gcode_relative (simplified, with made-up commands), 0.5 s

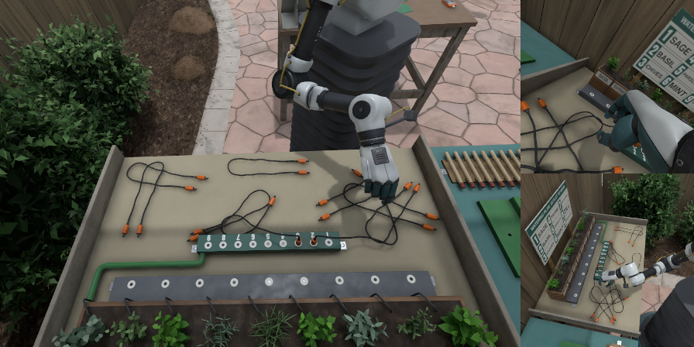R 443 -376 136, 27 -6 -96, 83 -49 27, 15, tips 16 26 124, 15 68 125, 7 43 74, -10 40 66, -21 39 60. Base. Camera 556 -813 758, -48 30 -83, 58 81 -4

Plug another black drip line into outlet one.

G91 G1 X30.0 Y33.0 Z-12.9 A-9.3 B5.0 C28.2 S14.7
